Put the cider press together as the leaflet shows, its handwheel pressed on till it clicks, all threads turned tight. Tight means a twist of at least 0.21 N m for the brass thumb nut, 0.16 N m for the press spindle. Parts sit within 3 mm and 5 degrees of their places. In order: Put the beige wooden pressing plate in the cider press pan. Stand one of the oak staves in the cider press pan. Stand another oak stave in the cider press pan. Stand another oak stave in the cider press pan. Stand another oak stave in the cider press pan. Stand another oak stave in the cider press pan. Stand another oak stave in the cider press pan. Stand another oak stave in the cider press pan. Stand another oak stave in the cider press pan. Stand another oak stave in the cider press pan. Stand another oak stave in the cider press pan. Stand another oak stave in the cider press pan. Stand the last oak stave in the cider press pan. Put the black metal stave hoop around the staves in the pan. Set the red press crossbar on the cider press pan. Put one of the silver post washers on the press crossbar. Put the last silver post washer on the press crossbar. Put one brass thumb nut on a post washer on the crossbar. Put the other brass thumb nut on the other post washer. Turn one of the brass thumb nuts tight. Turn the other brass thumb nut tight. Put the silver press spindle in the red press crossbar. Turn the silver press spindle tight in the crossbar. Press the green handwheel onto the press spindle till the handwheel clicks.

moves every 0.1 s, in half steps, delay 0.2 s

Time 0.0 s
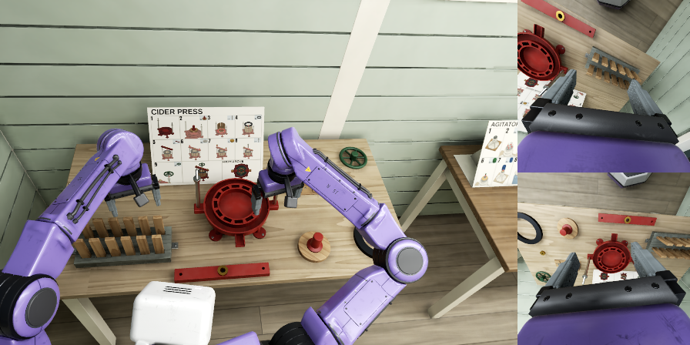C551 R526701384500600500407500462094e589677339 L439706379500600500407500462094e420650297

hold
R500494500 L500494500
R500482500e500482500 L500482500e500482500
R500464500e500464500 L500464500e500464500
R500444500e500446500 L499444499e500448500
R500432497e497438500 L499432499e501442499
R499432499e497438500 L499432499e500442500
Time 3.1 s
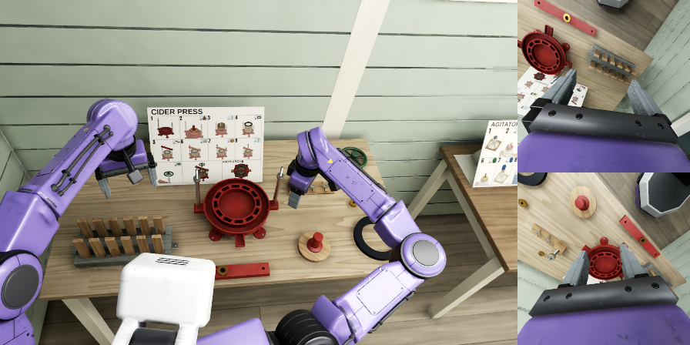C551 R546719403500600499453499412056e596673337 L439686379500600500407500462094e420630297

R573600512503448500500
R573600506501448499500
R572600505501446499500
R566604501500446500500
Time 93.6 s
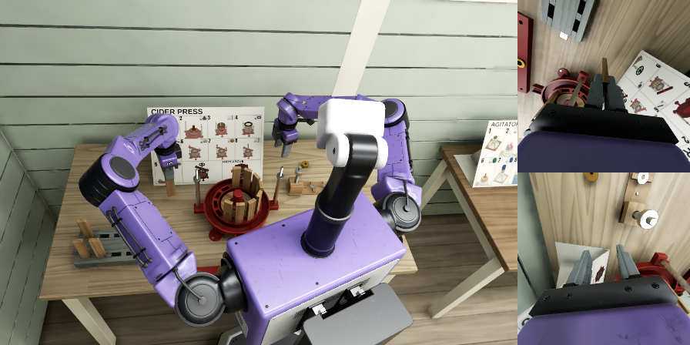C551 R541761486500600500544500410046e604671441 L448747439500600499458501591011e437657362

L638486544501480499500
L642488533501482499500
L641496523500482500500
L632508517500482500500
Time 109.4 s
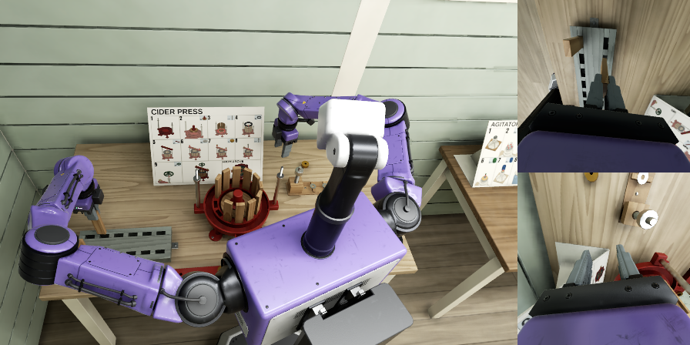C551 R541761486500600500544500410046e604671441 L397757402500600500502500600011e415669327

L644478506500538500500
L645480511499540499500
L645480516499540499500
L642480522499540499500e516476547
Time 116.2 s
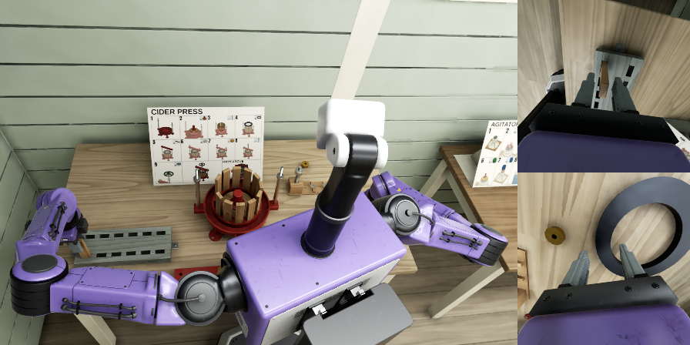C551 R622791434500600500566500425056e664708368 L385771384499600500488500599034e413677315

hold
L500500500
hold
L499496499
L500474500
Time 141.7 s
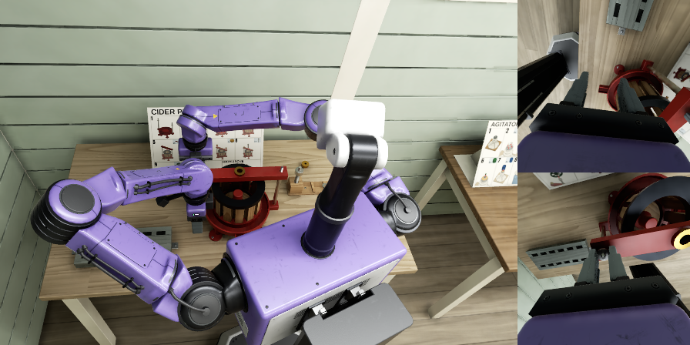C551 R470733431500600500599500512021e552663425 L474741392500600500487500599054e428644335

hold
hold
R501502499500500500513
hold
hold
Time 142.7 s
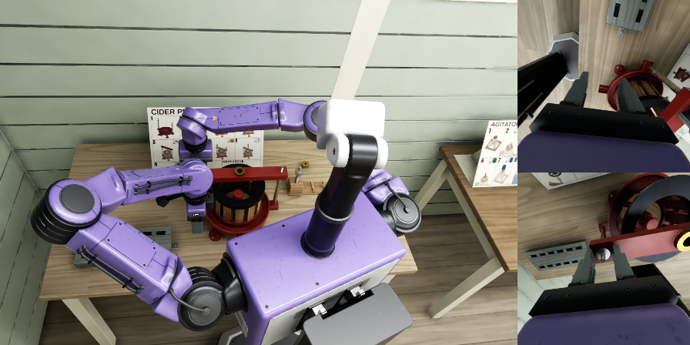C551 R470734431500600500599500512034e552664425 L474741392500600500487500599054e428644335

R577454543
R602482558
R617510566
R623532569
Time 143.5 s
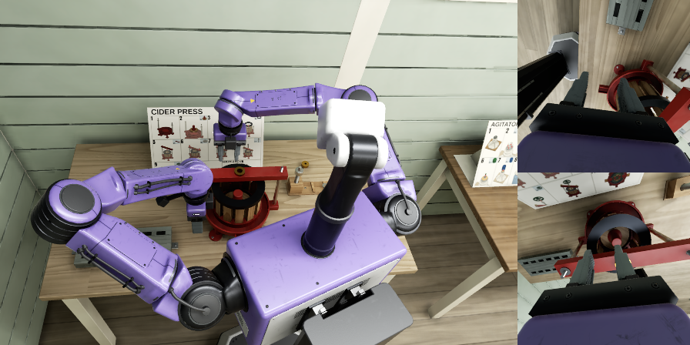C551 R496729446499600500599501512038e575657435 L474741392500600500487500599054e428645335

R626550558
R627550552
R627550549 L500500500
R628550545
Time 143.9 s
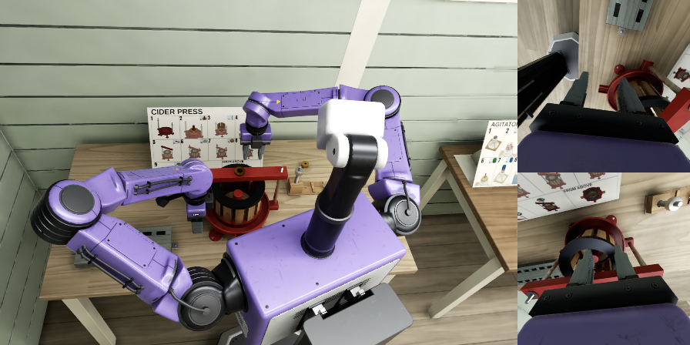C551 R515737456499600500599500512038e592659438 L474741392500600500487500599054e428645335

R630550541
R631550537
R633550535
R635550531
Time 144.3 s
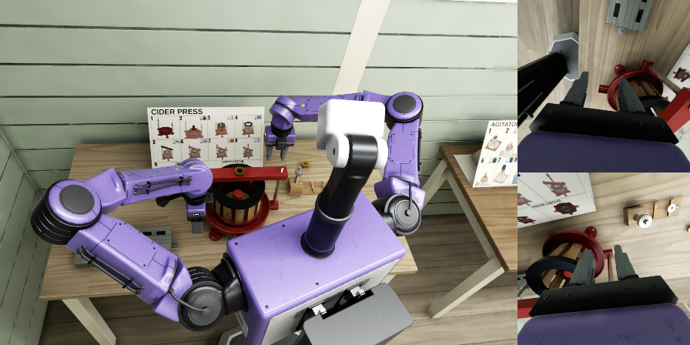C551 R536745463499600500599500512038e609662438 L474741392500600500487500599054e428645335

R633552527
R632554523
R631560521
R627568520
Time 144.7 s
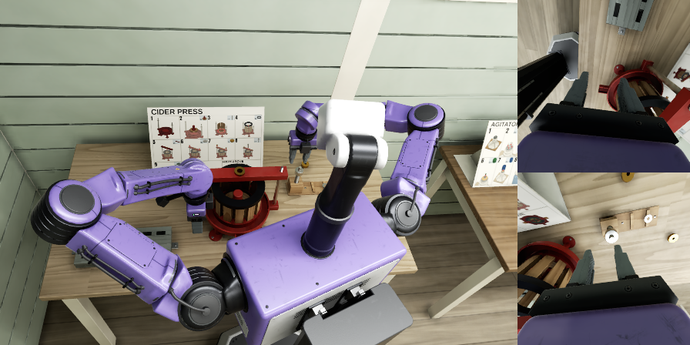C551 R557754468499600500599501512038e625667434 L474741392500600500487500599054e428645335

R620578518499498499500
R611590518
R596604515
R579616512
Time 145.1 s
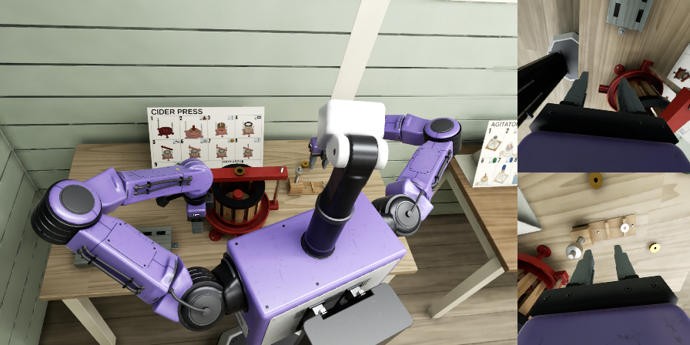C551 R577764472499600500599501513038e638673428 L474741392500600500487500599054e428645335

R556618508
R534610504
R515594502
R504576502
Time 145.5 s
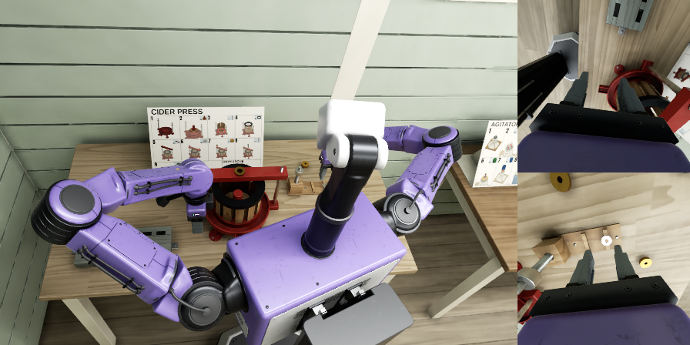C551 R589782474500600499599500513038e640679427 L474741392500600500487500599054e428645335

R500552500
R499530499
hold
hold
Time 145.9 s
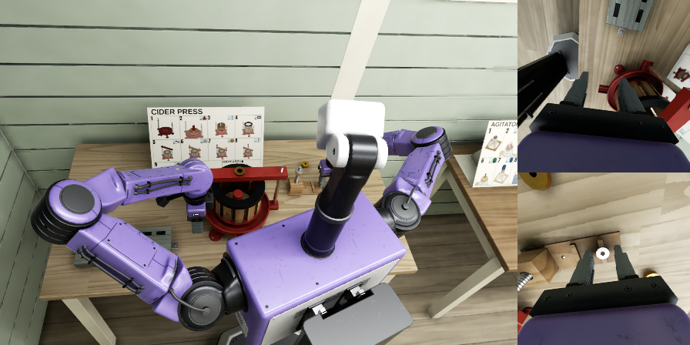C551 R590794474500600499599500513038e636683431 L474741392500600500487500599054e428645335

hold
R500500500500500500462
hold
hold
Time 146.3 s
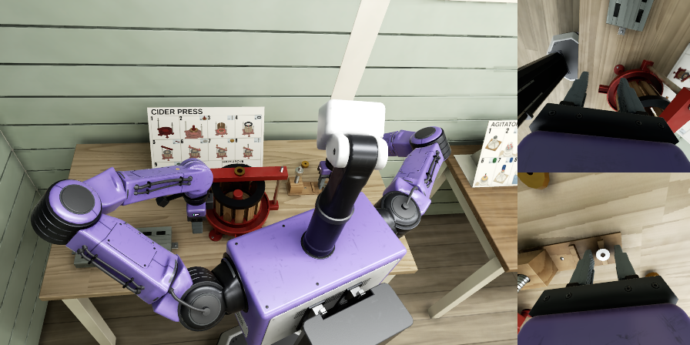C551 R590795474500600500599500513038e635684431 L474741392500600500487500599054e428645335

hold
R500494500
R499470501
R496440498
R485406492
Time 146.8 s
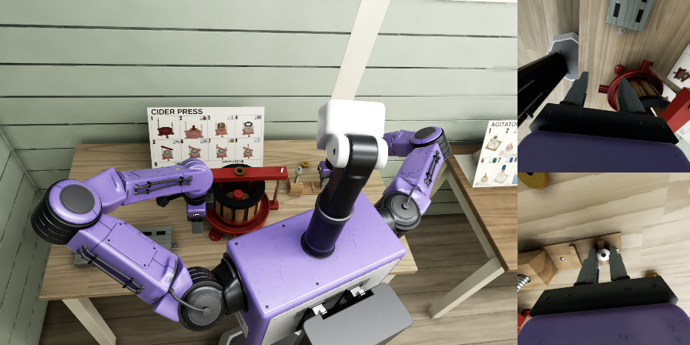C551 R590795474500600500599500513023e635684431 L474741392500600500487500599054e428645335

R471382480
R453372470500500500500
R439370461
R427376453
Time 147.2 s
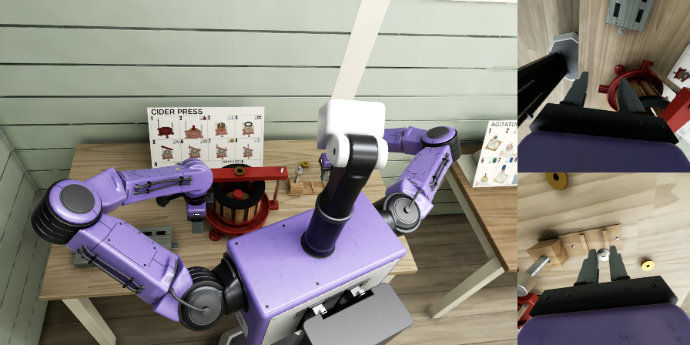C551 R588781473500600500599500513023e640680428 L474741392500600500487500599054e428645335

R419382447
R412388442
R409392439
R408394438
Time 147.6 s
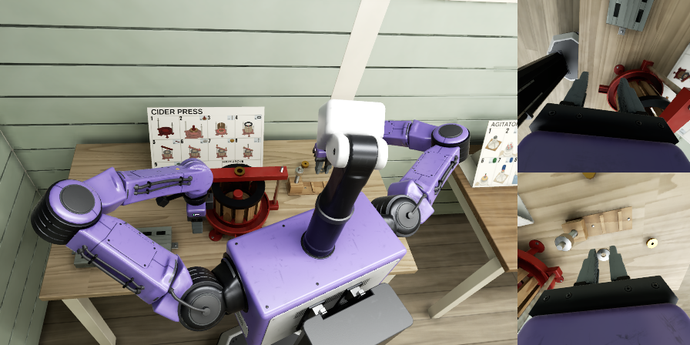C551 R576761466499600501599500513023e643674424 L474741392500600500487500599054e428645335

R406394439
R406394439
R405396438
R405396438
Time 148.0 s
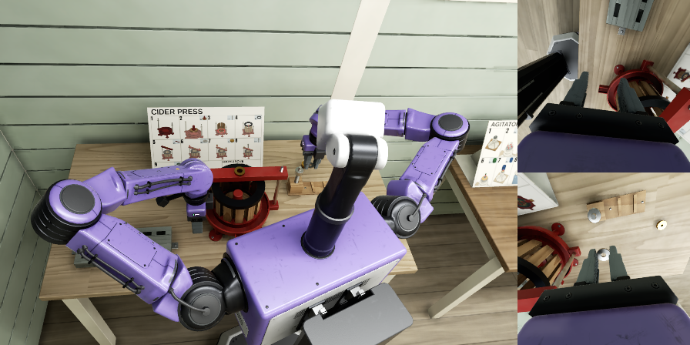C551 R562744456500600501599500513023e638667426 L474741392500600500487500599054e428645335

R405400438
R405420438
R409448439
R431490455
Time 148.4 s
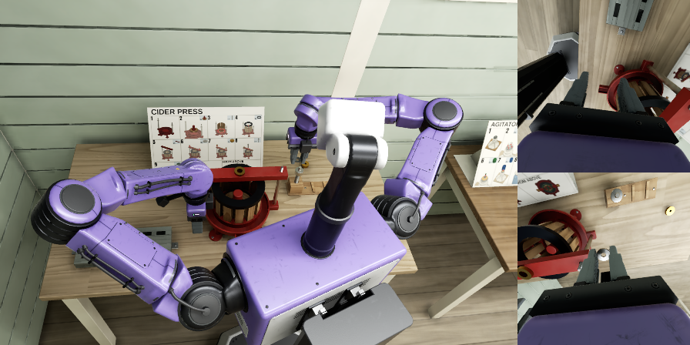C551 R547728446500600501599500513023e629657429 L474741392500600500487500599054e428645335

R457522474
R482530489
hold
hold
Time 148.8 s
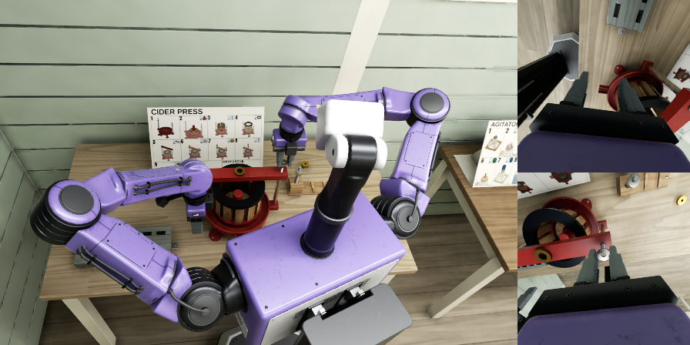C551 R537725439500600500599500513023e619653431 L474741391500600500487500599054e428645335

hold
hold
hold
hold
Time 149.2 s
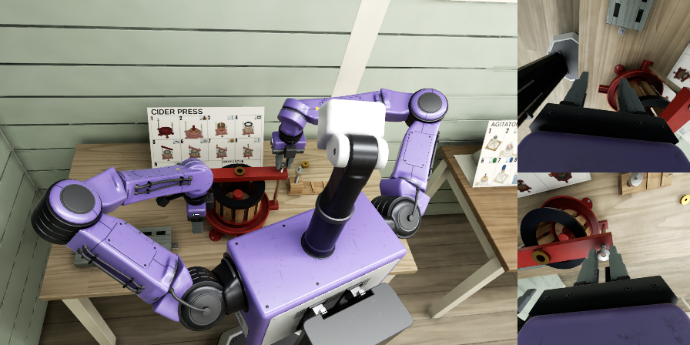C551 R536727439500600500599500513023e618653432 L474741392500600500487500599054e428645335

hold
R500504500
R500510500
R499516501
R500520500
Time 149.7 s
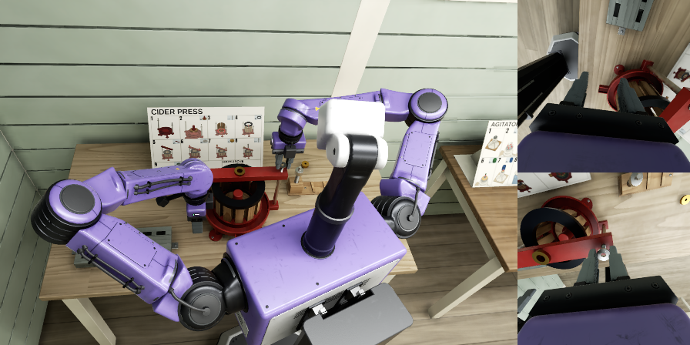C551 R536727439500600500599500513023e618654432 L474741392500600500487500599054e428645335

hold
hold
R500504500
hold
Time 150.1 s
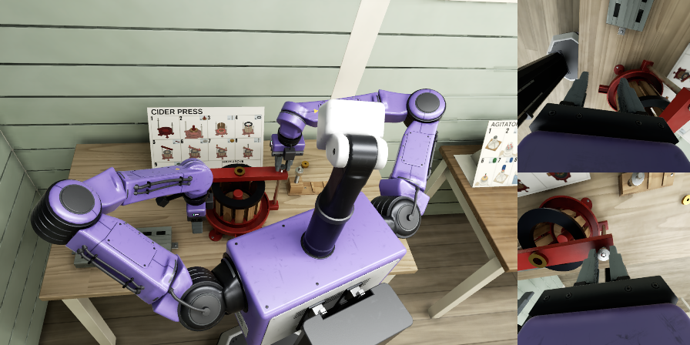C551 R536730439500600500599500513023e617654433 L474741392500600500487500599054e428645335

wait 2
R500516500
R500528500
R500530500
hold
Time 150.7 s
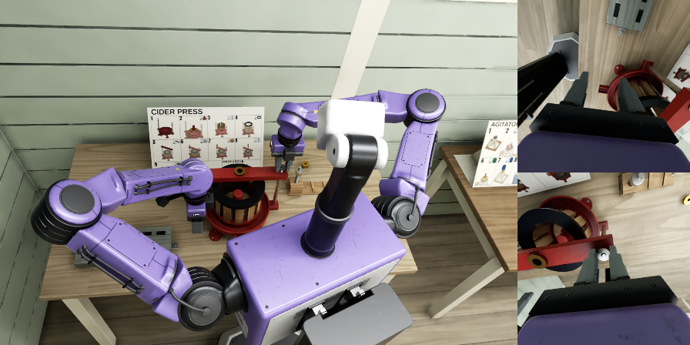C551 R536731439500600500599500513023e617655433 L474741392500600500487500599054e428645335

hold
hold
R500502500500500500511
hold
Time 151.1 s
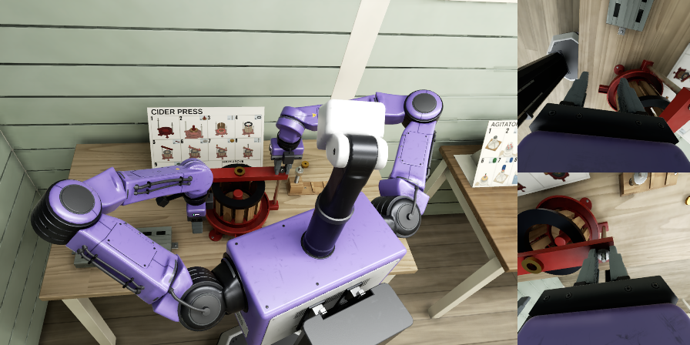C551 R536734439500600500599500513023e617656434 L474741392500600500487500599054e428645335

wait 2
R500498500 L500496500
R500476500 L500482500
R500452500 L500462500
R500436500 L500440500
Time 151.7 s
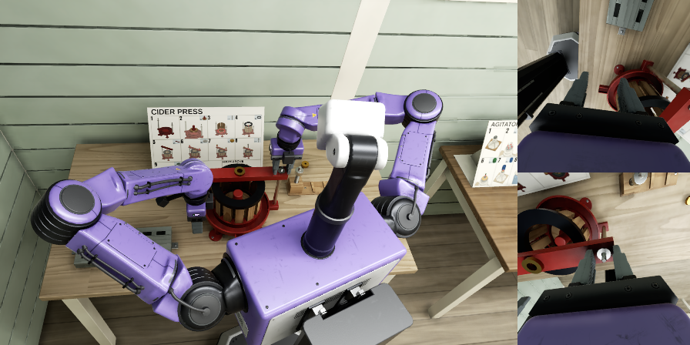C551 R536734439500600500599500513034e617656434 L474741391500600500487500599054e428645335

R501436499 L501426499
R500456497 L501430499
R500476500 L501444499e502488476
L500468500
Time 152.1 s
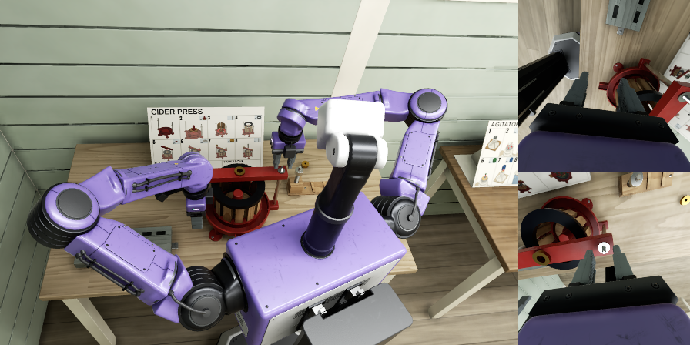C551 R536726439500600500599500513034e618653432 L474733392500600500487500599054e428642331

L499484501
hold
L500498500
hold
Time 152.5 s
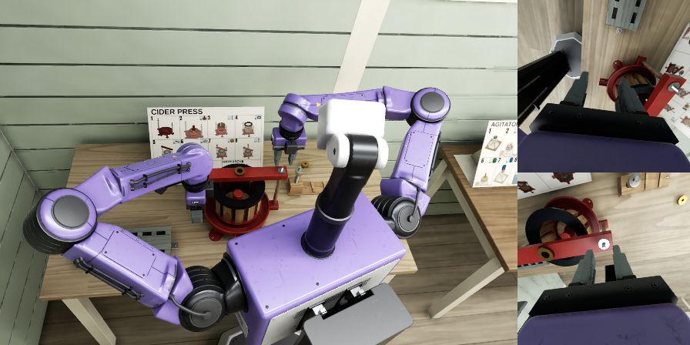C551 R536723440500600500599500513034e618652431 L474726391500600500487500599054e429640328

hold
B501500498
B504500489
R500500500 B508500476
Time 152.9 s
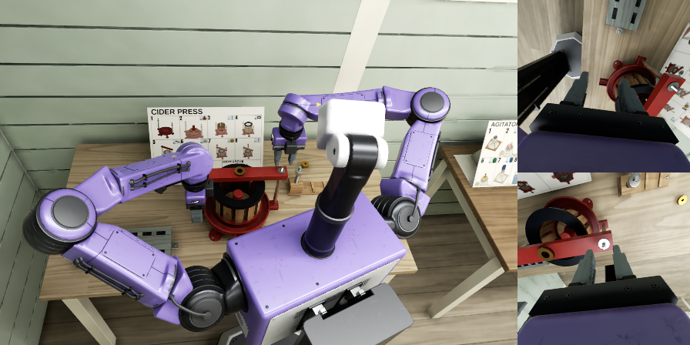C551 R536723439500600500599500513034e618652431 L474726391500600500487500599054e429640328

B512500462
R504502504 L503500506 B516499450
B519499440
B522499432
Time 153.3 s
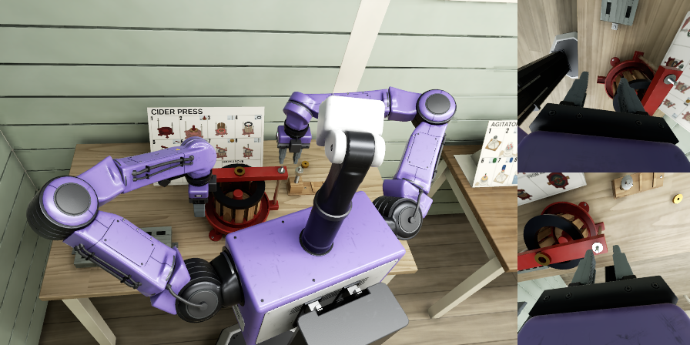C551 R542723442500600500600500507034e623652429 L477726398500600500493500600054e428640338

R503500500 B524498426
B526498421
B526498420
L503500500 B526498422
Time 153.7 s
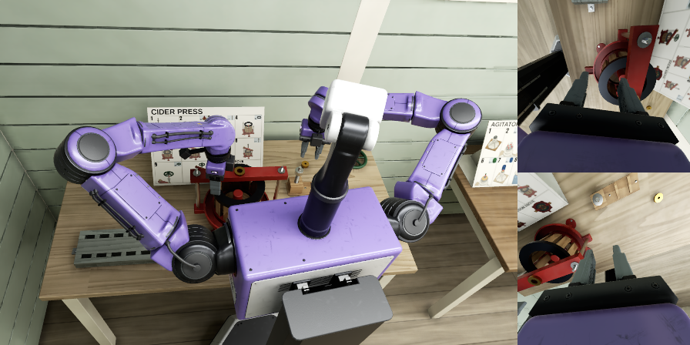C551 R561723450500600500599500488034e638652421 L489726419500600500512500599054e429640369

B525498423
L501500499 B524498428
B521499435
B518499444
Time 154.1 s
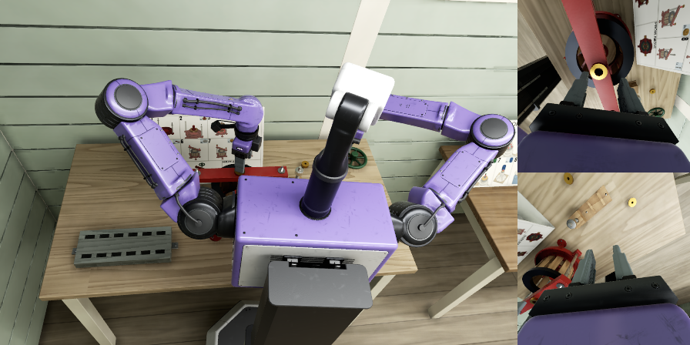C551 R585723454500600500594500466034e654652408 L508726440500600500534500594054e438640405

B515499455
B511499466
L497500497 B507500480
R496498498
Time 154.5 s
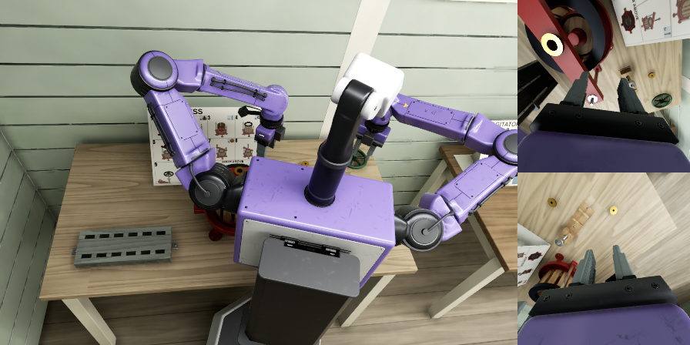C551 R603723453500600500587500451034e663652397 L524726453500600500549500587054e450640429

R494498500 L494498497
hold
hold
hold
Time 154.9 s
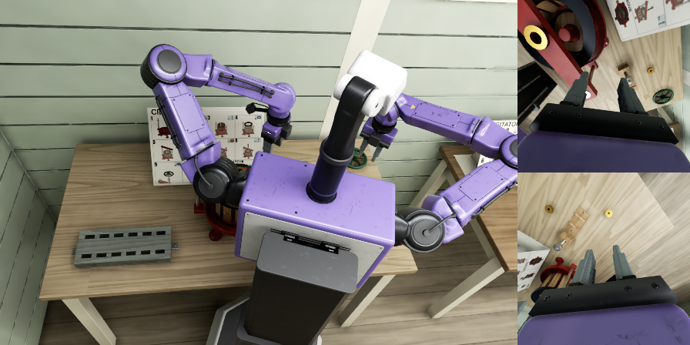C551 R606723453500600500585500448034e664652395 L528726455500600500552500585054e452640434

hold
L518516516500496500494
L533534533500490500500
L554558556500484500500
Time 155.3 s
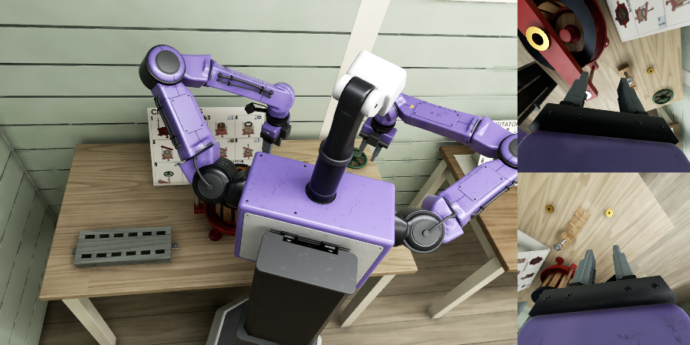C551 R606723453500600500585500448034e664652395 L527726455500600500552500585054e452640434

L569574572500480500500
L580584584500478500500e604536572
L584588586501476499500
L584590586501476499500
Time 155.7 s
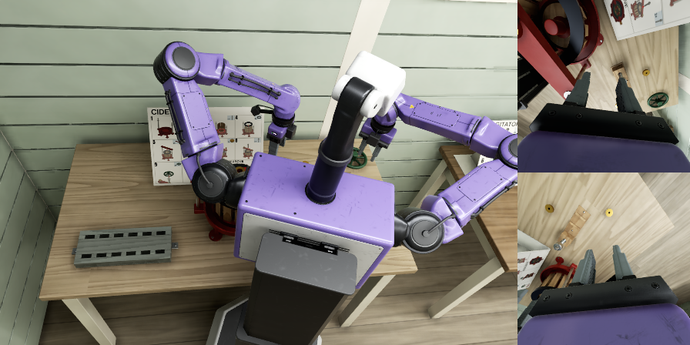C551 R605723453500600500585500448034e664652395 L534733462500600500546500589048e462641441

L584590586501476499500
L584592586501476499500
L584594586501474499500
L583596584501474499500e599596534
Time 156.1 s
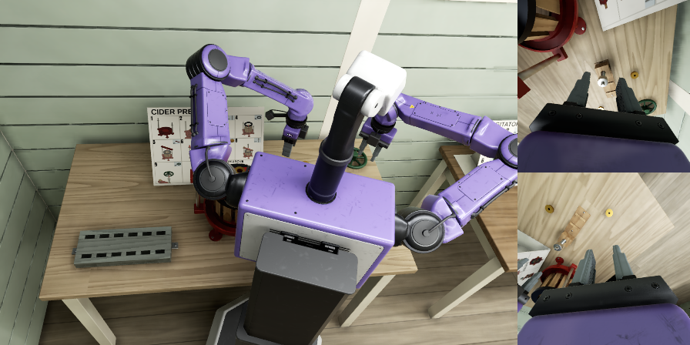C551 R606723453500600500585500448034e664652395 L547747475499600499534501594048e480649452

L580600581503474497500e594606525
L575606575503476497500
L568612571503476497500
L558618561501476499500
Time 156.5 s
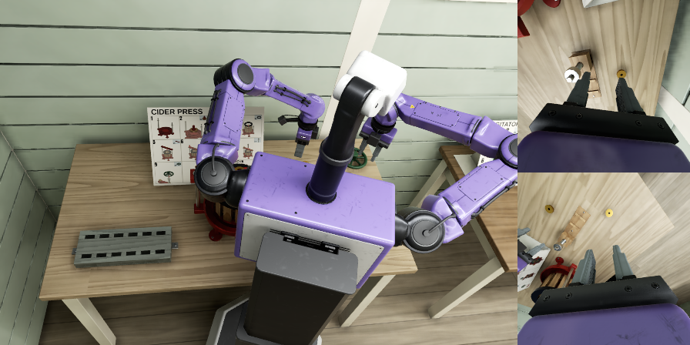C551 R606723453500600500585500448034e664652395 L560762489499600499521501598048e496663458

L547620549501478499500
L531606531501482499500
L518586516
L507552507504494499500
